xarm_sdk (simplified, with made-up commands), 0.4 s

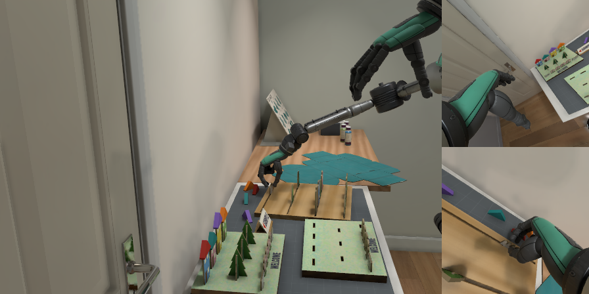R 636 -325 61, 0 0 -100, 99 -10 1, 15, tips 15 32 124, 24 62 125, 6 62 125, -10 40 66, -21 39 60. L 348 430 506, 0 0 -100, -100 -1 0, 96, tips 15 12 123, 21 -106 124, 4 -106 125, -13 -107 122, -28 -104 102. Base. Camera 485 1252 621, 20 -95 -25, -98 -20 -4
right.set_servo_cartesian([636.1, -325.3, 60.6, 179.7, 0.2, 84.2])
right.set_gripper_position(131)
right.move_thumb(15.3, 31.9, 124.0)
right.move_index(23.9, 61.9, 124.9)
right.move_middle(6.2, 61.6, 124.8)
right.move_ring(-9.6, 40.2, 65.7)
right.move_little(-21.3, 39.2, 59.6)
left.set_servo_cartesian([348.5, 430.4, 506.1, -179.8, 0.1, -89.6])
left.set_gripper_position(850)
left.move_thumb(15.0, 12.0, 123.1)
left.move_index(21.1, -105.7, 124.2)
left.move_middle(4.0, -106.2, 125.3)
left.move_ring(-12.5, -106.9, 121.5)
left.move_little(-28.2, -104.4, 102.2)
base.move(0.0, 0.0, 0.0)

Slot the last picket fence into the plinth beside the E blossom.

right.set_servo_cartesian([636.0, -324.9, 51.7, 179.6, 0.2, 84.2])
right.set_gripper_position(29)
right.move_thumb(15.4, 37.2, 124.1)
right.move_index(23.9, 55.1, 125.0)
right.move_middle(6.2, 54.7, 124.9)
right.move_ring(-9.6, 40.3, 65.6)
right.move_little(-21.2, 39.4, 59.4)
left.set_servo_cartesian([348.3, 430.4, 506.2, -179.8, 0.1, -89.6])
base.move(0.0, 0.1, 0.0)
